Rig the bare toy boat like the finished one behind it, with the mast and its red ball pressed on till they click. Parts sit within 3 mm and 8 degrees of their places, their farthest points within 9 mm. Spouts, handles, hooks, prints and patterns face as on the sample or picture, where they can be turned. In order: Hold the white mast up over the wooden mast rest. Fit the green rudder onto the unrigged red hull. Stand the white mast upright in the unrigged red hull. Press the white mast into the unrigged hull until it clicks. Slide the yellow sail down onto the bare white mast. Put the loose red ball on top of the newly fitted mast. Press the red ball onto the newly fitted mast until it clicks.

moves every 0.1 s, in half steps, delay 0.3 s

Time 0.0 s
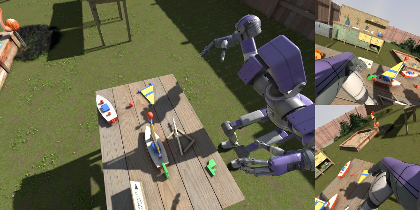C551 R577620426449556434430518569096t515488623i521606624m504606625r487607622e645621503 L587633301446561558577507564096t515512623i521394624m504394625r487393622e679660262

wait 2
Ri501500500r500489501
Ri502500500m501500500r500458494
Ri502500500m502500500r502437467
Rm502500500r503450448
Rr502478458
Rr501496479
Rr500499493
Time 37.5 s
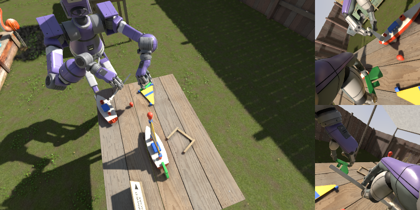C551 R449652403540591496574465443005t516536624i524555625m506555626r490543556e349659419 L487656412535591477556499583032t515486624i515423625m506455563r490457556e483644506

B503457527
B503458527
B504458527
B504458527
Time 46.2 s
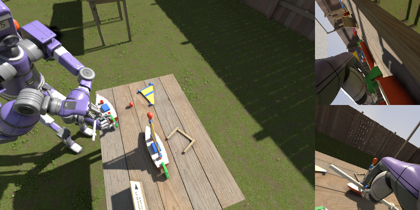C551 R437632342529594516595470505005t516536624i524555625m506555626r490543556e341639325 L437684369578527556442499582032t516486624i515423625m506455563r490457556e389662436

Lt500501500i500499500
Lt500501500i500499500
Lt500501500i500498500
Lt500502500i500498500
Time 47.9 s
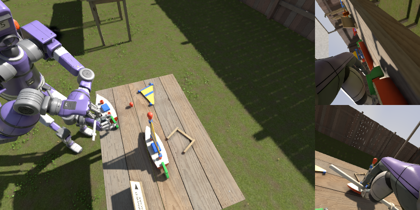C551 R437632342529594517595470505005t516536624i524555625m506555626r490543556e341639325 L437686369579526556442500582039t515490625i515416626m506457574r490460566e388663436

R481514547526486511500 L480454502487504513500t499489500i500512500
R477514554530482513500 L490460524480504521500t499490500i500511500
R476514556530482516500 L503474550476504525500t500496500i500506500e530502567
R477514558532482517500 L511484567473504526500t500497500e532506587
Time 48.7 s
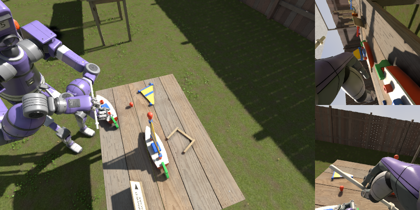C551 R429636360509587549597482514005t516536624i524555625m506555626r490543556e343644328 L434677378573551545446505584022t515479625i515429626m506457574r490460566e394663448

R483516555530482516500 L509502582473502526500r500500501
R483516555529482517500 L508502584472502528500e490500610
R484516554531480518500 L507504586472502528500e483494614
R485516552531482518500 L504504586473500526500e475490616
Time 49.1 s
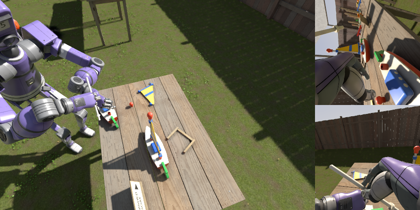C551 R425638370494575565597488522005t516536624i524555625m506555626r490543556e344649332 L436677391564570532447510584018t515477624i515432625m506457574r490459566e396666468

R485518552529482517500 L502506587471500525500e466484615
R486518550529482517500 L502504587471500525500
R488520551530482520500 L501504584475500522500
R488522551530482520500 L502502564481500517500
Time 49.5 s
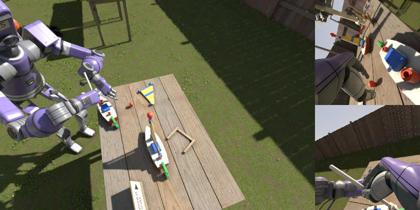C551 R421641383474555579594494534005t516536624i524555625m506555626r490543556e347654338 L436678410548587514445517582019t515477625i515430626m506457575r490460566e393665491

R489524549528482519500 L501502538487500511500
R489526545528482519500 L500500516
R492530544530482520500
R495534536528484519500
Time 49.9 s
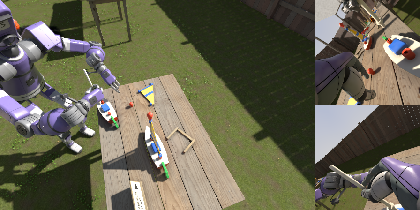C551 R418644394458534584589498545005t516536624i524555625m506555626r490543556e349659345 L436679424535594499443523579019t515477625i515430626m506457575r490460566e385659512

R495540527526486518500
R496534514516492512500
R500526504509496505500
R500514500
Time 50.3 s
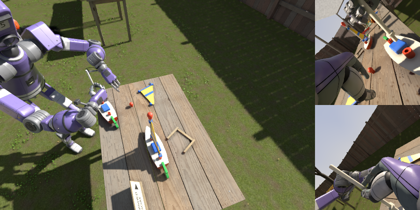C551 R416649402446512583584499555005t516536624i524555625m506555626r490543556e351664354 L436679426534594497442523578019t515477625i515430626m506457575r490460566e383658515

hold
hold
hold
R503504499497500501500
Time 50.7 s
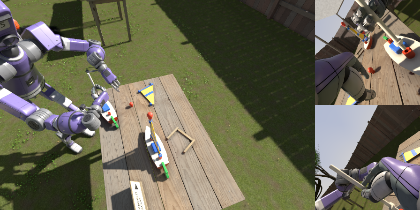C551 R415654403442502581581499558005t516536624i524555625m506555626r490543556e351665357 L436679426534594497442523578019t515477625i515430626m506457575r490460566e383658515

R503508499
R503510499499500502500
R500510500
R500510500
R500512500
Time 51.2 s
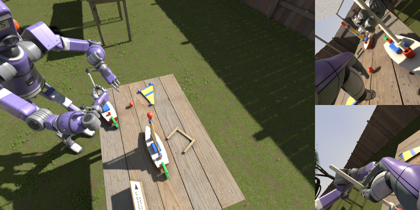C551 R415655403442503581581500558005t516536624i524555625m506555626r490543556e351665357 L436679426534594497442523578019t515477625i515430626m506457575r490460566e383658515

hold
hold
hold
R500506500
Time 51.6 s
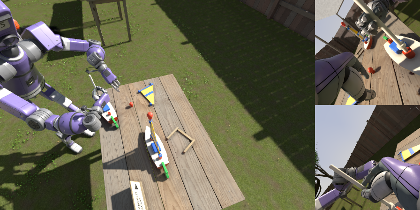C551 R416658403442502581581500558005t516536624i524555625m506555626r490543556e351665358 L436679426534594497442523578019t515477625i515430626m506457575r490460566e383658515

R500512500
R497518501
R497516501t502509497i498495498m500495498
Rt501503499i499498499m500498499
R500504500t500499500i500501500m500501500
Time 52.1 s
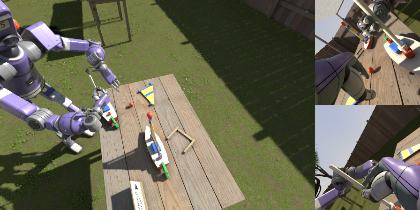C551 R416659403442502581581500558005t516536624i524555625m506555626r490543556e351665358 L436679426534594497442523578019t515477625i515430626m506457575r490460566e383658515

Rt500499500i501502500m500502500
Rt500499500i501502500m500502500
Rt500498500i500502500m500503500
Rt500495500i500507500m500507500r500499501
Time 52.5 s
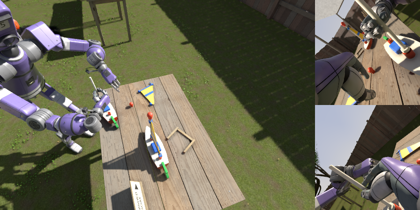C551 R415661403442503581581500558008t516534624i524556625m506556626r490543556e351666358 L436679426534594497442523578019t515477625i515430626m506457575r490460566e383658515

Rt500495500i499507500m500507500r500499505
Rt500497500r500499505
Rr500499505
Rr500499505
Rr500499504
